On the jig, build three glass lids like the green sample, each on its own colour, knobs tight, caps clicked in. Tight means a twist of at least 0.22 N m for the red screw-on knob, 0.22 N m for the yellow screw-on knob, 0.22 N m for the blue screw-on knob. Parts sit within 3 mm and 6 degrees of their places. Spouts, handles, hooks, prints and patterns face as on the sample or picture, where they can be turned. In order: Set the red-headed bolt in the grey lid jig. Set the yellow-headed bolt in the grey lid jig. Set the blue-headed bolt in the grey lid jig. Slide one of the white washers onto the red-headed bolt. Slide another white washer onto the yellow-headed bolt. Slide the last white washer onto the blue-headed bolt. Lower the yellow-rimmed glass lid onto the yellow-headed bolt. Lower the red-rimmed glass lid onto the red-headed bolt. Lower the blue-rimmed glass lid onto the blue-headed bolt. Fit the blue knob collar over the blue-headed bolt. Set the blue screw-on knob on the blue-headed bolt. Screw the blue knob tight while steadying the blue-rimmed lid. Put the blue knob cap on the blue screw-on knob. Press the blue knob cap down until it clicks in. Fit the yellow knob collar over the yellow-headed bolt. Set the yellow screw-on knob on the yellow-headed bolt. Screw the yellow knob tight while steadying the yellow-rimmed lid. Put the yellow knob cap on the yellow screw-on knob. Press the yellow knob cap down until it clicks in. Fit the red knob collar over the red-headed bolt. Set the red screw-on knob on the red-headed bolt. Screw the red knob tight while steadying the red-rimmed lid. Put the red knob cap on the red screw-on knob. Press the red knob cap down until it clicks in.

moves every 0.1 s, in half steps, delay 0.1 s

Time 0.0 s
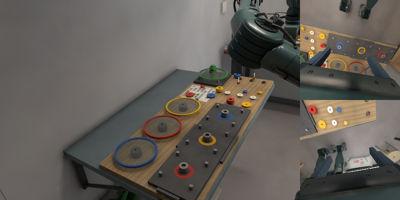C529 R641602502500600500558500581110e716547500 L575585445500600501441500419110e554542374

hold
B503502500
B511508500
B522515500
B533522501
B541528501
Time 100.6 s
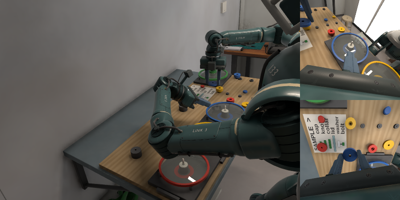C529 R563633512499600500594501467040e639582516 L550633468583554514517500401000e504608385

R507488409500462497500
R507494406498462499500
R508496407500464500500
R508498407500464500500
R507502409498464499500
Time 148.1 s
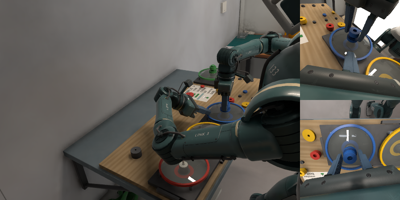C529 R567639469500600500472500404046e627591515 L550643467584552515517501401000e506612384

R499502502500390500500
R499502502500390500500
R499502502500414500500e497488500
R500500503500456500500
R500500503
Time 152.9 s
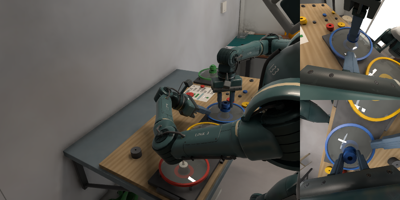C529 R567640469500600500400500503035e627593515 L550643467584552515517501401000e506612384

hold
hold
R499502502500494500500 L500514497
R499502502500488500500 L500500497
R499502502500482500500 L498488499
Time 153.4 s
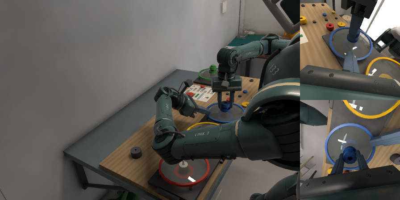C529 R567640469500600500400500507034e627593515 L550643467583553515517501401000e506612384

R500502500500480500500 L499472502
R500502500500476500500 L500464500499500502500
R500502500500474500500 L501466498
R499502502500482500500 L500474500
R500502500500494500513 L500480500
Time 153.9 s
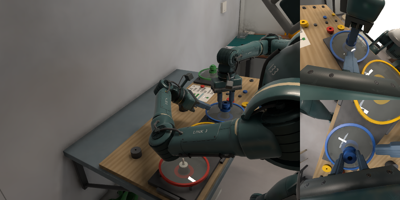C529 R567640469500600500401500488034e627593515 L550636467582555514517500401000e504609384

L500490500
R500502500
hold
L500500500
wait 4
R501500498
hold
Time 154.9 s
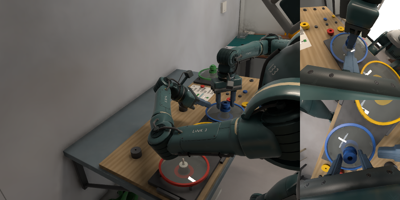C529 R567640469500600500401500487047e627593515 L550634467583555514517500401000e504608384

hold
hold
R500482500 L496500495
R503464502500496500500 L493498490500498500500
R513454517500484500500 L486494482500496500500
R527456534500472500500 L482492474500494500500
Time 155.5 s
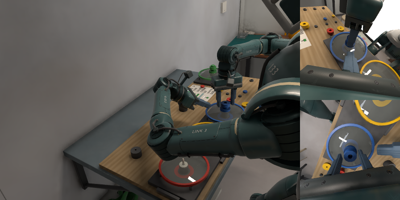C529 R567636469500600500401500486047e626591515 L549634466582555514518500402000e503608383

R538472553500464500500 L476492465500492500500
R547490561500462500489 L471492459500492500500
R549504565501462498500 L466492455500492500500
R549508565501462498500 L465492452500490500500e475496440
R548510567500460500500 L464494451500490500500e477496436
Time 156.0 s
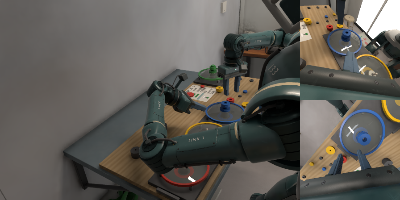C529 R577630482500600500410500457038e645586514 L543631457581555520524500403000e497609371

R546510566500460500500 L464498451498490499500e482498437
R549512565500460500500 L464500451498490499500
R547512564500462500500 L465502452500492500500
R547510564500460500500 L465504452500492500500
R547512564501460498500 L465506452500490500500
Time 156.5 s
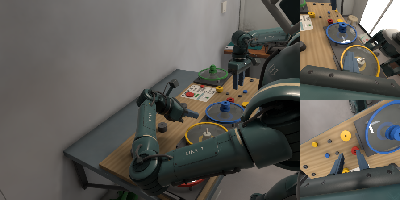C529 R589633500500600500430499429036e665580508 L533631444579555528533500406000e493608354

R547514564501460498500 L467508456500490500500
R547516564500460500500 L471510462500492500500
R544524562500462500500 L478508472
R539530555502464501500 L484506478500496500500
R526532536502474501500 L489504485
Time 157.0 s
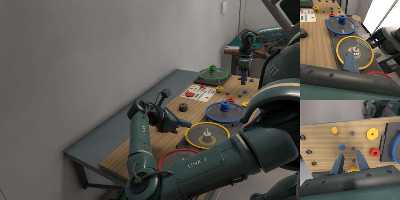C529 R602638516500600500459500409036e675575501 L525633434576555534540500408000e492608341

R513528517 L493504490
R504516505500496500500 L496502495
hold
R498500499
hold
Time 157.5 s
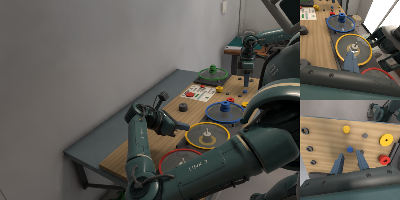C529 R605643521500600500471500404036e677574500 L523633431576555535541500409000e492608338

hold
hold
R499514502
R499528502501500498500
R499540502
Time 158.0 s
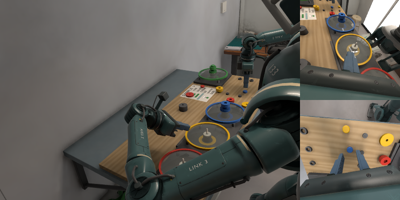C529 R605645521500600500470500404036e676574500 L523633431576555535541500409000e492608338

R499544502
R500534500
R500520500500500500500
R500508500
hold
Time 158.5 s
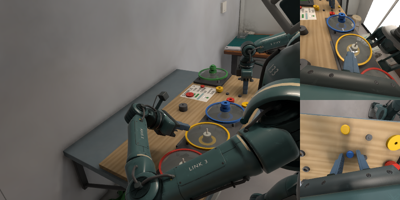C529 R605653521500600500470500404036e675576502 L523633431576555535541500409000e492608338

hold
R500500500500500500464
hold
hold
hold
hold
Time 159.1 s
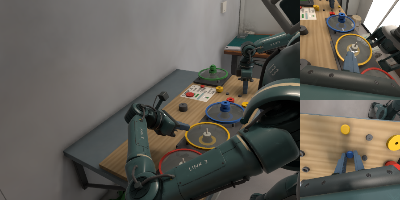C529 R605653521500600500470500404021e674576502 L523633431576555535541500409000e492608338

hold
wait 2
R500486500
R500470500500498500500
R500444497500488500500
R496426495500478500500
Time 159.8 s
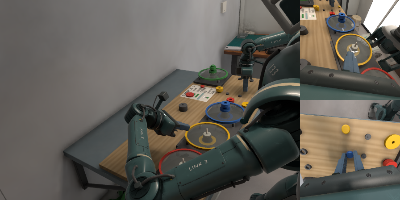C529 R605649521500600500472500404020e675576502 L523633431576555535541500409000e492608338

R491416486498468499500
R485418477498464499500
R474426464500464500500
R465440452500464500500
R456460438498462499500
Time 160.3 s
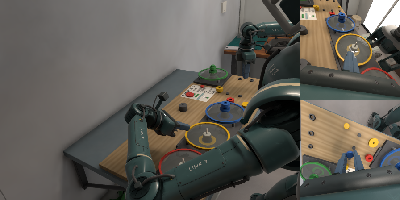C529 R601628516500600501501501400020e675574501 L523633431576555535541500409000e492608338

R451478432498462499500
R447490430500464500500
R447498427500464500500e438518534
R445500426500464500500e429512533
R445500426500464500500e419514530
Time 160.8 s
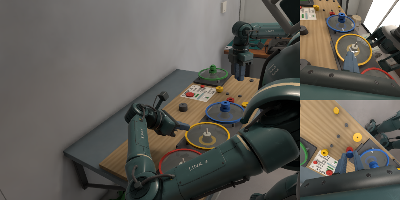C529 R588624497501600501534500406020e663580509 L523633431576555535541500409000e492608338

R447502427497462500500
R447502430497462500500
R446502428500464500500
R446506428500466500500 L500500500
R453512436500468500500
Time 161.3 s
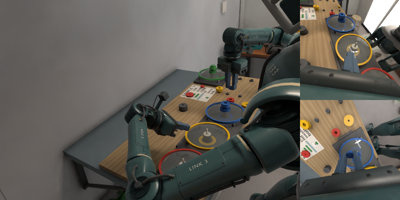C529 R574624478501600501563500422020e639584515 L523633431576555535541500409000e492608338

R463518448499474502500
R478518469499486502500
R491516489
R498510499
hold
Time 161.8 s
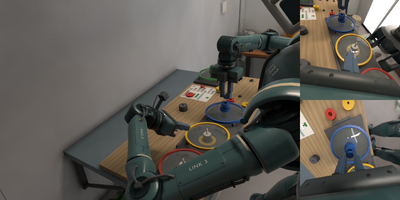C529 R567628469500600500574500433020e624588515 L523633431576555535541500409000e492608338

R500500500
hold
R500502500
R500512500
R498524499
R498526499
R498524499
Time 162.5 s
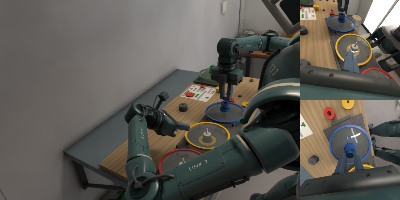C529 R567631469500600500574500433020e625590515 L523633431576555535541500409000e492608338

R500514500
hold
hold
R500502500501500498510
R500502500501500498509
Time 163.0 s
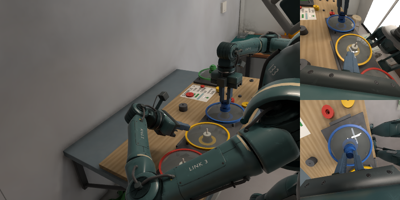C529 R567634469500600500574500433020e625591515 L523633431576555535541500409000e492608338

hold
hold
R500496500
R500488500
R500482500
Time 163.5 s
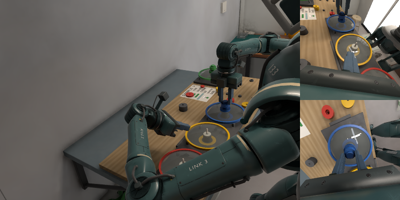C529 R567634469501600501574500433029e625591515 L523633431576555535541500409000e492608338

R500486500
hold
hold
R500500500500500500484
hold
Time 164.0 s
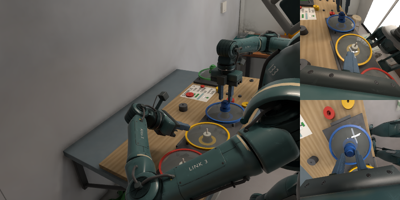C529 R567631469500600501574500433029e624590515 L523633431576555535541500409000e492608338

hold
hold
hold
R500504500
R500512500
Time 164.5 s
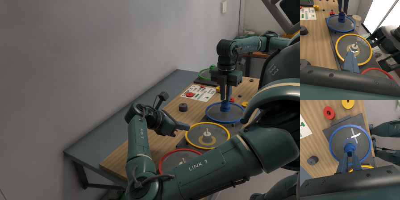C529 R567631469500600501574500433013e624590515 L523633431576555535541500409000e492608338

R500516500
R500518500
R502524501498500499500
R502530501
R502530501
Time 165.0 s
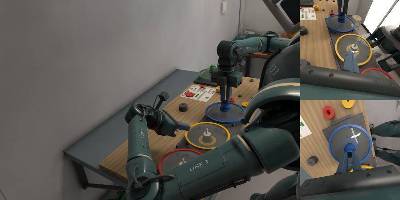C529 R567632469500600501574501433013e625591515 L524633431576555535541500409000e492608338

hold
R500522500
R500512500
R500506500
R500498500500500500516
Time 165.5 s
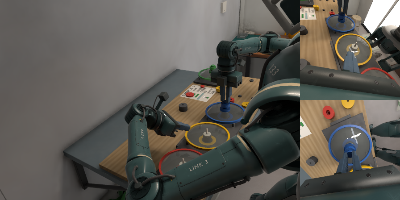C529 R567632469500600500574500433013e624591515 L523633431576555535541500409000e492608338

R500496500
hold
hold
hold
R500506500
R500514500
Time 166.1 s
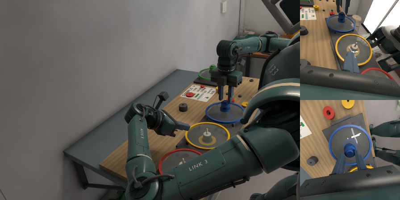C529 R567632469500600501574500433029e624591515 L523633431576555535541500409000e492608338

R500514500
R500508500
hold
hold
R500500500500500500471
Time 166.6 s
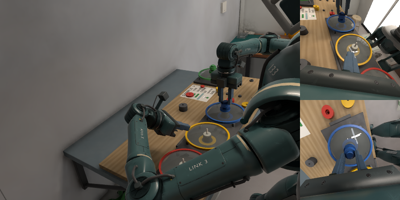C529 R567634469500600501574500433029e625591515 L523633431576555535541500409000e492608338

hold
hold
hold
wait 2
R500496500
R500492500
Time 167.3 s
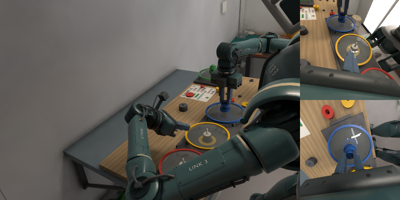C529 R567634469500600501574500433020e625591515 L523633431576555535541500409000e492608338

R500492500
hold
hold
R500502500
R500504500
R500506500
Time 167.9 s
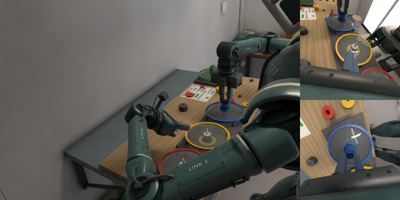C529 R567633469500600501574500433020e625591515 L523633431576555535541500409000e492608338

R500506500500500500516
hold
hold
hold
hold
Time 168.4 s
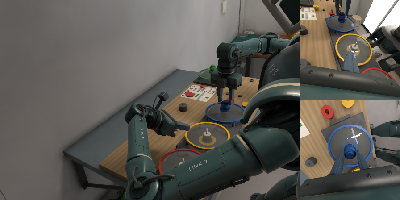C529 R567634469500600501574500433036e625592515 L523633431576555535541500409000e492608338

hold
R500484500500498500520
R506470505500496500500
R529468521500490500500
R555480540498482499500
R573500556498478499500
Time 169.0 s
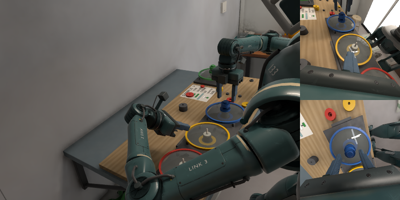C529 R569630470500600501576500435056e628589515 L523633431576555535541500409000e492608338

R580518561500476500500
R582528560500474500500
R579532558500474500500
R568538552500478500500
R555544543501482498500
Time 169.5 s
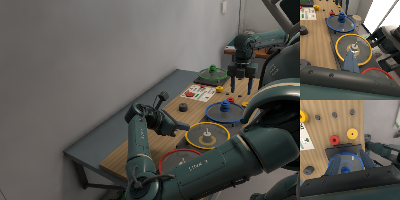C529 R589634485500600500588500453056e660582510 L523633431576555535541500409000e492608338

R533540526501488498500
R513530509
R503516502500498500500
hold
hold
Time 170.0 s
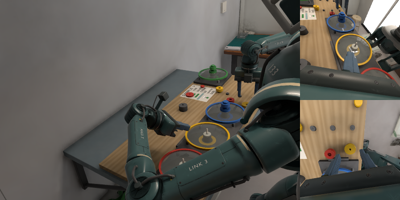C529 R597642491500600500592500462056e670578505 L523633431576555535541500409000e492608338

hold
hold
R498498499
hold
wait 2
R498514499
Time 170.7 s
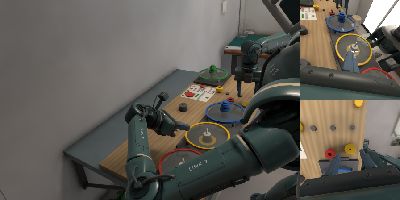C529 R597642491500600500592500462056e670578505 L523633431576555535541500409000e492608338

R498532499
R501546498
R501550498
R500540500
R500524500
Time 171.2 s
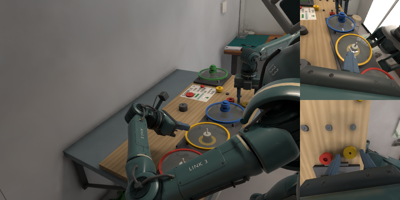C529 R597652491501600500592499462056e669580506 L523633431576555535541500409000e492608338

R500510500
hold
hold
R500500500500500500460
R500500500500500500460
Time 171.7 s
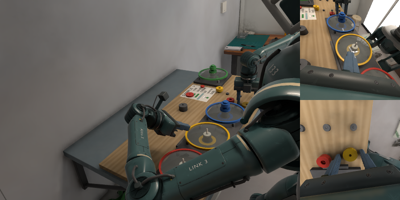C529 R597654491500600500592500462056e668581506 L523633431576555535541500409000e492608338

R500500500500500500460
R500500500500500500460
R500500500500500500490
R500500500500500500490
R500500500500500500490
R500500500500500500490
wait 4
R500486500
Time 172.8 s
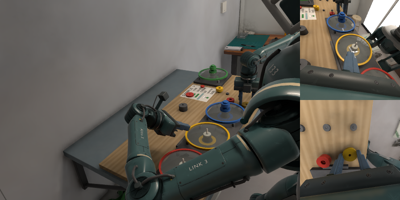C529 R597654491500600500592500462038e668581506 L523633431576555535541500409000e492608338

R500468500500498500500
R497440498500490500500
R493420492500480500500
R481412479500472500500
R467416464498466499500
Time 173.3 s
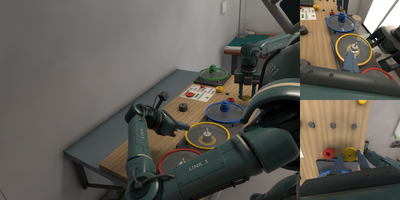C529 R596643490500600500595500469038e669579505 L523633431576555535541500409000e492608338

R448434445498464499500e416518540
R436456431500464500500e387524544
R427478424500466500500
R425494420498466499500
R425500420500466500500
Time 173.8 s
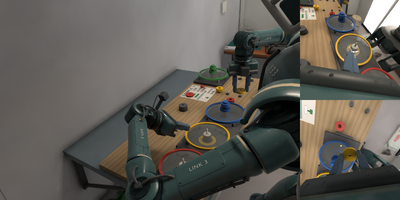C529 R583628476500600500600500499038e647584514 L523633431576555535541500409000e492608338

R425502420500464500500e355510498
R425500420499464502500e365494485
R425500420499466502500e372480476
R425500420499466502500e381474470
R426502421499466502500e386482456
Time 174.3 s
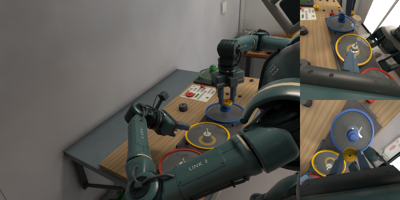C529 R563628455501600501595499530038e609586513 L523633431576555535541500409000e492608338

R426502421498466499500
R428504423497466500500
R438512435499472502500
R454518451499478502500
R474520474
